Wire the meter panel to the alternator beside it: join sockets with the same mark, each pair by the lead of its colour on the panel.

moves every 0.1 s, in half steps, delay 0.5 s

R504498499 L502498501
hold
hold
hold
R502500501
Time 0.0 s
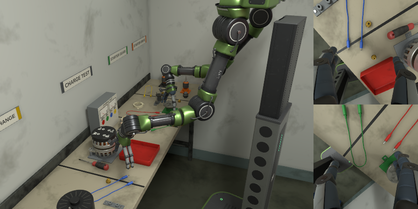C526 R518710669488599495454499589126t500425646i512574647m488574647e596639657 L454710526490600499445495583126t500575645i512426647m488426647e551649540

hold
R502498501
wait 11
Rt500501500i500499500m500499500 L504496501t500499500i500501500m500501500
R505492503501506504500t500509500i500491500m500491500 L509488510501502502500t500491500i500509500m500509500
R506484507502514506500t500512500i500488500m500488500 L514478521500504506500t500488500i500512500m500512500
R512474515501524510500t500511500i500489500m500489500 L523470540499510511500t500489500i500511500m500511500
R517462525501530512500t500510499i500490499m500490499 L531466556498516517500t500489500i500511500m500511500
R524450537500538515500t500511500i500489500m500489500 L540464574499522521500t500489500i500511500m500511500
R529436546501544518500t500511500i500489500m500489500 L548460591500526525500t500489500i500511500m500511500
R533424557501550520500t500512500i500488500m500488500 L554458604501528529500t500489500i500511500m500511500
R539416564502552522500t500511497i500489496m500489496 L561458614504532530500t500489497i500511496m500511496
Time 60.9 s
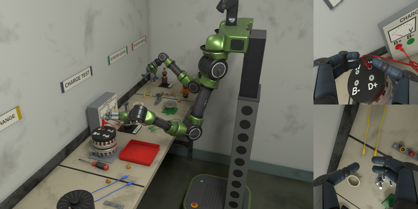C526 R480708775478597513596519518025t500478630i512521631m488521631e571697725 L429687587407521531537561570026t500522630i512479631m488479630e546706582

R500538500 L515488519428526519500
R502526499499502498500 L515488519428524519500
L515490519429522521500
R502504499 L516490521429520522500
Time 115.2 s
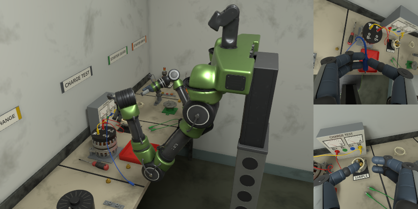C526 R474677648426554539546500589025t500479629i512521631m488520631e564707595 L450657541462583542533470589005t500512627i512490630m488489631e495698491

L469560564509506558500
L465578565512496553500
L463588563515490550500
L464592559518484545500
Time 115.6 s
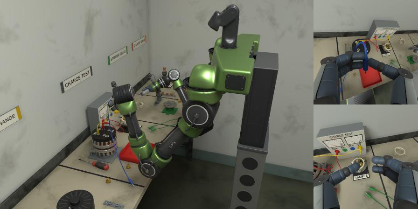C526 R474677648426554539546500589025t500479629i512521631m488520631e564707595 L446649552449565557564484575005t500512627i512490630m488489631e492695494

L465592557518482539500
L468586552519482534500
L469578547518484530500
L473570540517486525500
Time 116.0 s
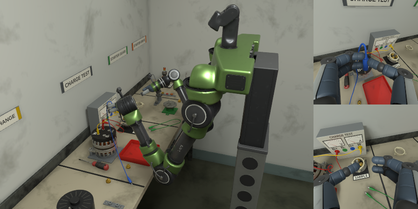C526 R474677648426554539546500589025t500479629i512521631m488520631e564707595 L440660565433541562568503573005t500512627i512490630m488489631e508704491

L478562535516486521500
L482556525512490515500
L487550520509494510500
L492542510505496505500
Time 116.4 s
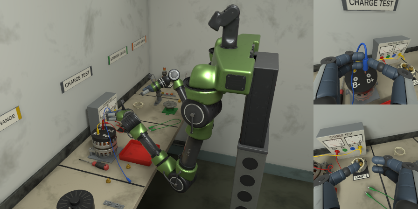C526 R474677648426554539546500589025t500479629i512521631m488520631e564707595 L434674574421519558560509579005t500512627i512490630m488489631e525709485

L499534502
L501520498
hold
hold
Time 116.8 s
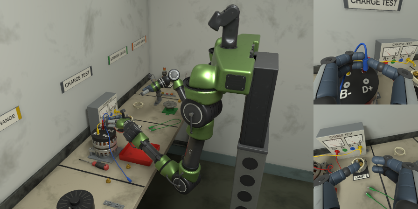C526 R474677648426554539546500589025t500479629i512521631m488520631e564707595 L428686582414502552552509585005t500512627i512490630m488489631e529710483

hold
hold
hold
hold
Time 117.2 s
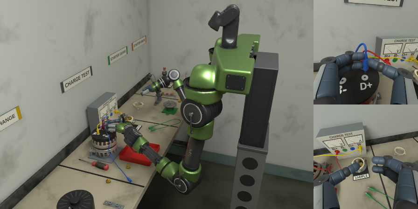C526 R474677648426554539546500589025t500479629i512521631m488520631e564707595 L428692583414500551550509586005t500512627i512490630m488489631e530710483

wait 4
L501504498
L499510496502500499500
L499512496
L499508498
L501508498
L501508498
L501508498
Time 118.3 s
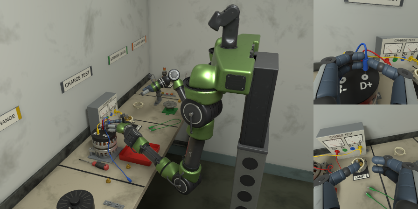C526 R474677648426554539546500589025t500479629i512521631m488520631e564707595 L428693583414500551550509586005t500512627i512490630m488489631e530710483

L501508498
L501508498
L501508498
hold
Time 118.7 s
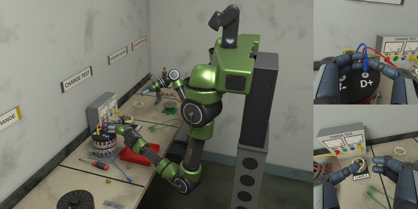C526 R474677648426554539546500589025t500479629i512521631m488520631e564707595 L427695582414500551550508586005t500512627i512490630m488489631e530710483

hold
L502502499
hold
hold
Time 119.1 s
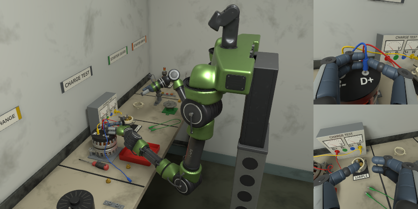C526 R474677648426554539546500589025t500479629i512521631m488520631e564707595 L427696582414500551550508586005t500512627i512490630m488489631e530710482

L501508498t500490494i500509495m500510494
L501514498
L501518498499500498500
L501518498t500489493
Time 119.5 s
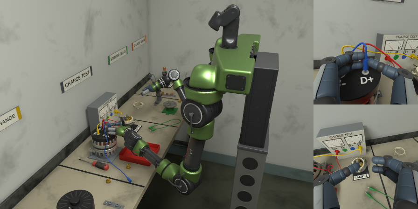C526 R474677648426554539546500589025t500479629i512521631m488520631e564707595 L427697582414499551550508586005t500512627i512490630m488489631e530710482

L503522497497500497500
L503524497497502495500
L501522498
L501518498
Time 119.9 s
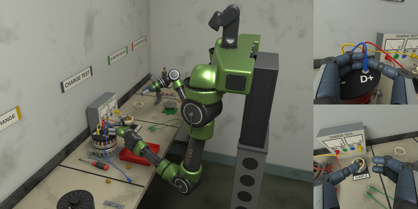C526 R474677648426554539546500589025t500479629i512521631m488520631e564707595 L427698582414499551550508586005t500511627i512490630m488489630e530710482

hold
hold
L503510497
L503502497
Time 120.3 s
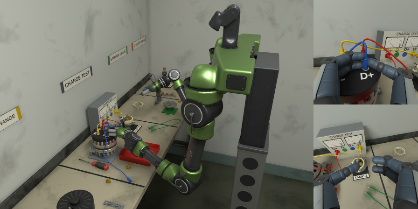C526 R474677648426554539546500589025t500479629i512521631m488520631e564707595 L427700582414501551551508586005t500511627i512490630m488489630e531710482

L503498497
L503496497
L503496497500500500500
hold
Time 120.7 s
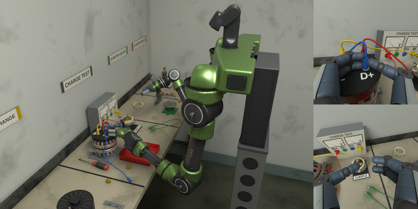C526 R474677648426554539546500589025t500479629i512521631m488520631e564707595 L427700582414501551551508586005t500511627i512490630m488489630e530710482

hold
hold
hold
Lt500491495i500507496m500509495
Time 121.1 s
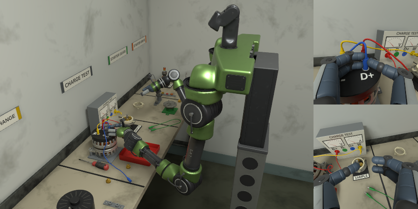C526 R474677648426554539546500589025t500479629i512521631m488520631e564707595 L427700582414503551551508586005t500511627i512490630m488489630e530710482

Lt500499499i500500498m500502498
Lt500507502i500492500m500494500
Lt500510502i500490501m500491500
Lt500510502i500491501m500491500
Lt500506501
Lt500502500i500498500m500498500
hold
R500500492498498499500 L507494496
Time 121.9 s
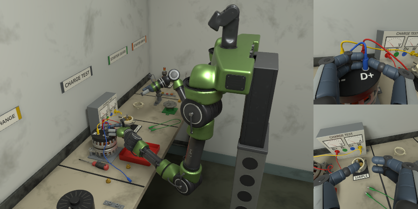C526 R474677648426554539546500589025t500479629i512521631m488520631e564707595 L428699582414502551551508586011t500515628i512486630m488486630e531710482

R498506478495496495500 L516482490
R494512460490494492500 L527470483
R491520442487494489500 L537456476
R489526424482492486500 L545450468499498496500
R484532407477492483500 L547444459500498492500
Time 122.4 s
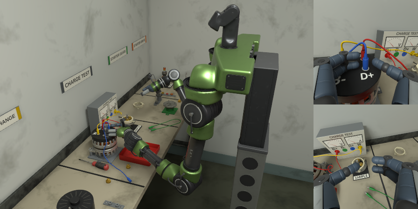C526 R474677648426554539546500589025t500479629i512521631m488520631e564707595 L428699582414503551551508586026t500522629i512479630m488479630e531710482

R482538391475492482500 L540450440499496480500
R480542377472494480500 L526458419498492468500
R481544371472498478500 L509470400497490457500
R482544366474502478500 L496478389497490449500
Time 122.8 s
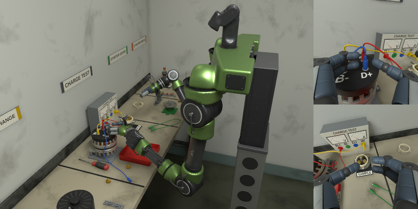C526 R473679643427558535544502590025t500479629i512521631m488520631e564707594 L431696581414503551551508586026t500522629i512479630m488479630e533710480

R482542366477504477500 L484486384497490447500
R484542366479506476500 L476488382497488447500
R484542366481508474500 L467490380499488449500
R486542365483510473500 L459488381499488449500
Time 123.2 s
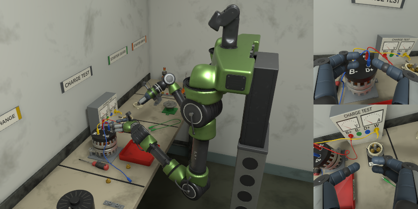C526 R470687623433571521541512591025t500479629i512521631m488520631e564708589 L439686570414513549550503587026t500522629i512479630m488479630e539711475

R486544365485510475500 L452488380503488454500
R488544365487510474500 L446484380504486460500
R488544365489510474500 L443482383505482472500
R490542364491512473500 L442480387506480484500
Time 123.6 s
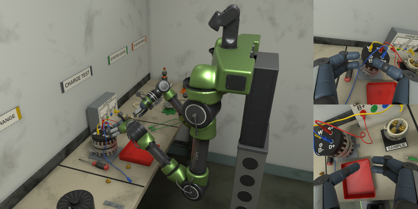C526 R466695599445583511545519587025t500479629i512521631m488520631e565709583 L437684549420541543543490590026t500522629i512479630m488479630e537711475

R490544364492512475500 L448482396507480496500
R490544366493512475500 L456484408508478506500
R491546370493510475500 L463484421506478515500
R493544376494510477500 L472488433503480518500
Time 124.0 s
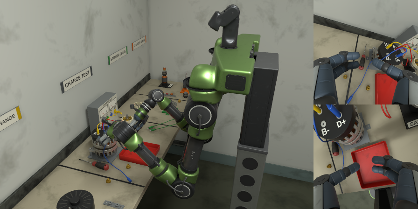C526 R464704574460592506554518582025t500479629i512521631m488520631e563709578 L429683528432562539531477592026t500522629i512479630m488479630e524709477

R494542388494510477500 L480490445503482518500
R493538403494508479500 L487494458500484516500
R496538422495508481500 L493496473499488513500
R499540447496506485500 L499496488
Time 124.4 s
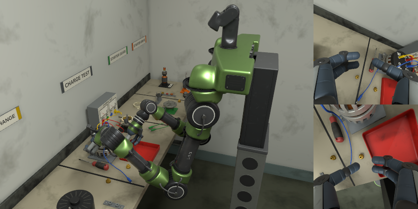C526 R461712549477597504563512577025t500479629i512521631m488520631e557707573 L418680508431565533518471594026t500522629i512479630m488479630e516708474

R501540471497504490500
R501538489
R501526498 L502498501501500502500
R502514501
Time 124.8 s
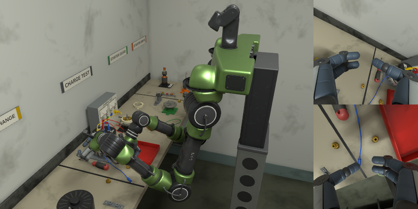C526 R460720528492600502569504572025t500479629i512521631m488520631e549704566 L413678497422556526510470595026t500522629i512479630m488479630e520708472

hold
hold
hold
hold
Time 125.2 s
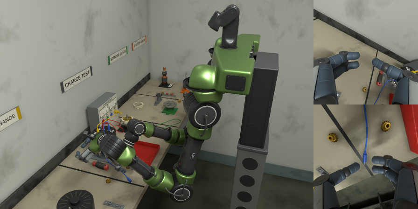C526 R460727521500600501571499570025t500479629i512521631m488520631e547703563 L413678495419554524509471595026t500522629i512479630m488479630e521709472

hold
hold
hold
hold
R503498503 L505498503
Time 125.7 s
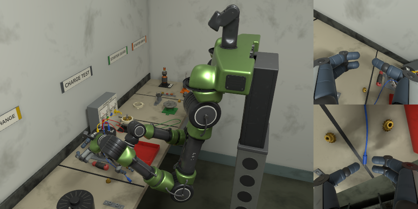C526 R460730521500600500571500570025t500479629i512521631m488520631e547704563 L413678495419554524509471595026t500522629i512479630m488479630e522709472

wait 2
L503498503
hold
R502500501
hold
R502510499
R501522498498500501500
R503534497
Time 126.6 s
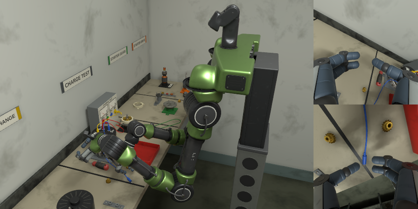C526 R460730521500600500571500570025t500479629i512521631m488520631e548704563 L413678495419554524509471595026t500522629i512479630m488479630e522709472

R503540497
R501540498
R502534499
R502526499500502500500
R502520501
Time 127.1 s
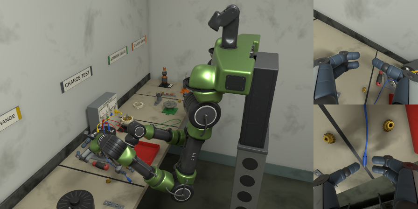C526 R460732521500600500571500570025t500479629i512521631m488520631e548704564 L413678495419554524509471595026t500522629i512479630m488479630e522709472

R502514501
R502510501
hold
Rt500499501
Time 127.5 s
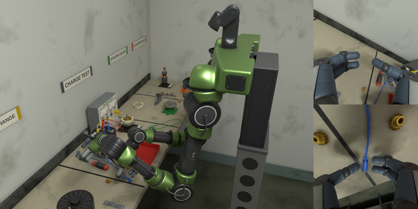C526 R460739520500600500571500570025t500479629i512521631m488520631e550705564 L413678495419554524509471595026t500522629i512479630m488479630e522709472

hold
Rt500498501
Rm500501499
hold
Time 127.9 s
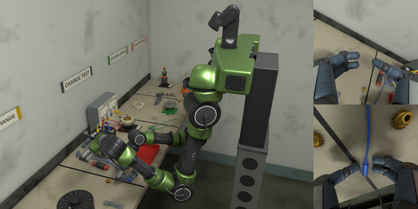C526 R459742520500600500572500570024t500479629i512521631m488520631e550705564 L413678495419554524509471595026t500522629i512479630m488479630e522709472

Rt500498502
Rt500501502i500497500m500497500
Rt500504501i500495500m500496500
Ri500495500m500496501
Rt500505500i500495500m500496500
Rt500504500i500495500m500495500
Rt500504501i500495500m500495500
Rt500504501i500495500m500495500
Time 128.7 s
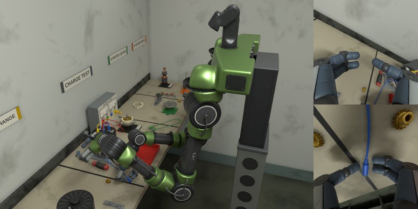C526 R459742520500600499572501570024t500480629i512520631m488520630e550705564 L413678495419554524509471595026t500522629i512479630m488479630e522709472

Rt500504501i500495500m500495500
Rt500501499i500499499m500499499
Rt500506497i500495497m500495497
Rt500510494i500492495m500492495
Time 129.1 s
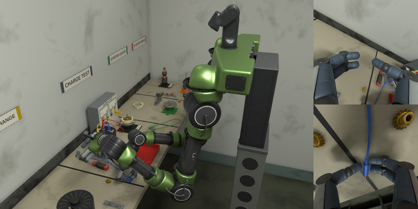C526 R459742520500600499572501570013t500485629i512514631m488515630e550705564 L413678495419554524509471595026t500522629i512479630m488479630e522709472

Rt500511493i500491495m500491495
Rt500510494m500491496
R505498503
R505490503
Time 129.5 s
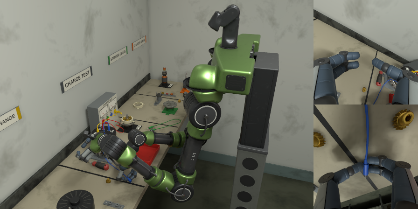C526 R459742520500600499572501570008t500487630i512511631m488512631e550705564 L413678495419554524509471595026t500522629i512479630m488479630e522709472

R502476501
R502462501
R502450499
R502446501
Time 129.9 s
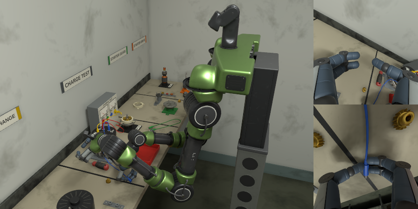C526 R459742520500600500572500570005t500489628i512510630m488511630e550705564 L413678495419554524509471595026t500522629i512479630m488479630e522709472

R502458501
R502478501
hold
hold
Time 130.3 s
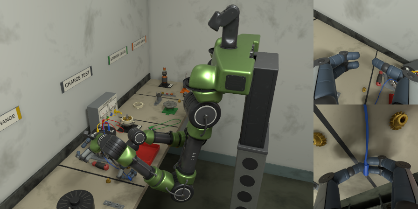C526 R460739520500600500572500570005t500489628i512510630m488511631e550705564 L413678495419554524509471595026t500522629i512479630m488479630e522709472

hold
R502478501504498501500
R505454505511494503500
R507426513522488507500
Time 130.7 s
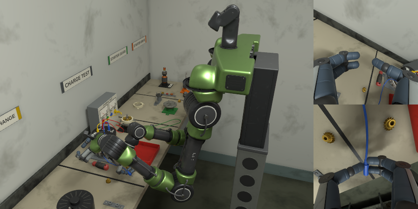C526 R460731520500600500572500570005t500489628i512510630m488511631e548704563 L413678495419554524509471595026t500522629i512479630m488479630e522709472

R512410522536482511500
R516394537550476516500
R520384555560470517500
R521382571569468517500
R521388581573466518500
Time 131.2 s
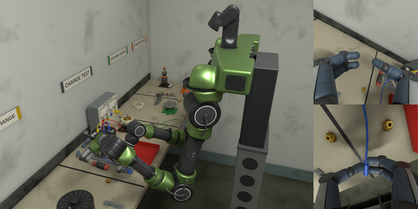C526 R460728520499600502571499571005t500489628i512510630m488511631e547703563 L413678495419554524509471595026t500522629i512479630m488479630e522709472

R519400590575464518500
R517410599575462518500
R513424604576460515500
R510436609576460515500
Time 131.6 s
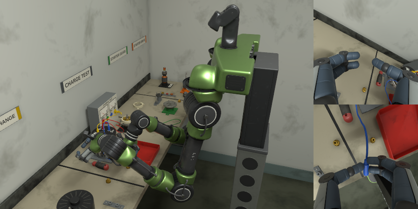C526 R462710527488595529561484578005t500489628i512510630m488511631e544701558 L413678495419554524509471595026t500522629i512479630m488479630e522709472

R507448614576458513500
R502456619573456512500
R498466620571452511500
R494474621570450507500
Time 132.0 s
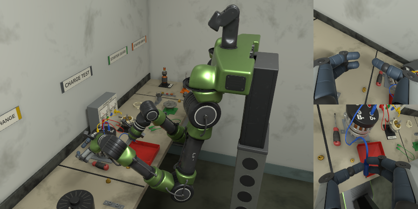C526 R464691543468572562547455576005t500489628i512510630m488511631e545701555 L413678495419554524509471595026t500522629i512479630m488479630e522709472

R492484620567448503500
R491490618564448498500
R488496613559448495500
R486502607554450492500
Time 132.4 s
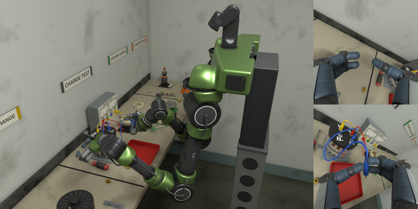C526 R464680564444535575534427559005t500489628i512510630m488511631e556706563 L413678495419554524509471595026t500522629i512479630m488479630e522709472

R483508602548452487500
R482510600547452482500
R478514599545452476500
R474520600544450470500
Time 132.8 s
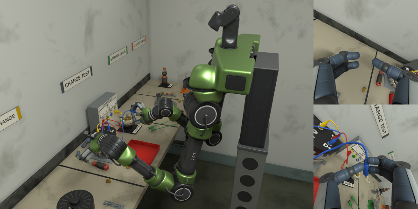C526 R462676586421505561520408533005t500489628i512510630m488511631e575710575 L413678495419554524509471595026t500522629i512479630m488479630e522709472

R468524601544450464500
R466528602546448455500
R464530598547448449500
R462534592547450440500
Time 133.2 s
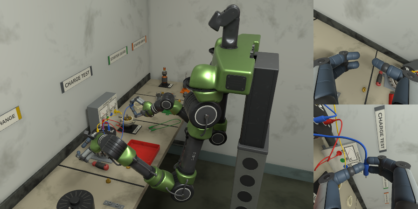C526 R458677604406496533507400507005t500489628i512510630m488511631e582711577 L413677495419554524509471595026t500522629i512479630m488479630e522709472

R459536583547454434500
R459538575546458430500
R458538562547462426500
R457536550548462423500
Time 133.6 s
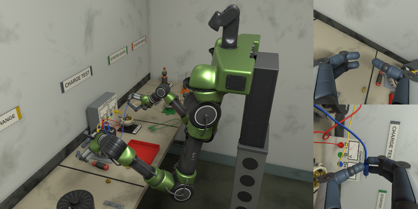C526 R452681622401512503488403478005t500489628i512510630m488511631e566709584 L413678496419554524509471595026t500522629i512479630m488479630e522709472

R458534538548464423500
R461534525550464423500
R465532509550464421500
R468532498548462421500
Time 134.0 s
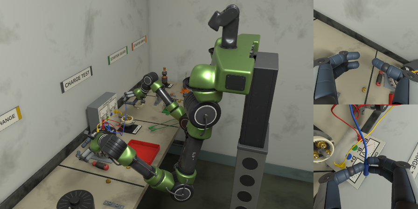C526 R445689638416551483465424445005t500489628i512510630m488511631e543700600 L413678496419554524509471595026t500522629i512479630m488479630e522709472

R477534490542464429500
R482540486536466439500
R489560490523478461500
R493576496
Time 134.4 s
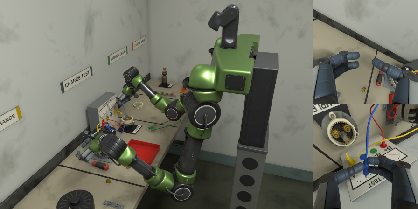C526 R438697646453588488455465418005t500489628i512510630m488511631e523685605 L413678496419554524509471595026t500522629i512479630m488479630e522709472

R498574501
R499558502
R501534502
hold
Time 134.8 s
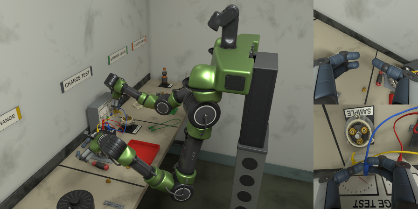C526 R434704646498600508469507405005t500489628i512510630m488511631e509673600 L413678495419554524509471595026t500522629i512479630m488479630e522709472

hold
hold
hold
hold
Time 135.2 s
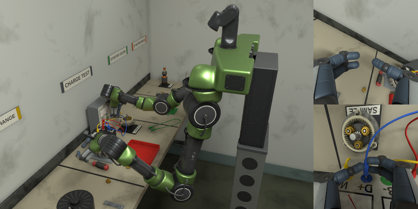C526 R432717646506599513474514404005t500489628i512510630m488511631e508672598 L413678496419554524509471595026t500522629i512479630m488479630e522709472

hold
R498498501
R494496502
R494496502
hold
R499498502
R497498503
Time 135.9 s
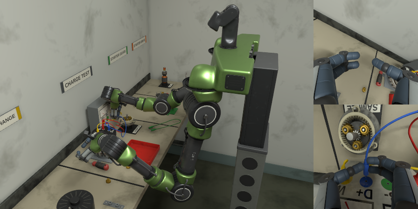C526 R432719646505599513474514404005t500489628i512510630m488511631e508673598 L413678496419554524509471595026t500522629i512479630m488479630e522709472

R495498503
R495498503
R493498504
R493498504
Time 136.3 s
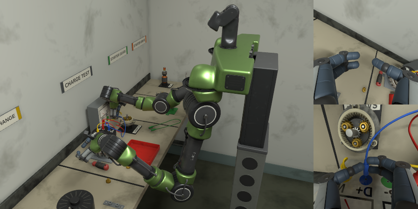C526 R431718646505599513474514404005t500489628i512510630m488511631e507671598 L413678496419554524509471595026t500522629i512479630m488479630e522709472

hold
hold
hold
hold
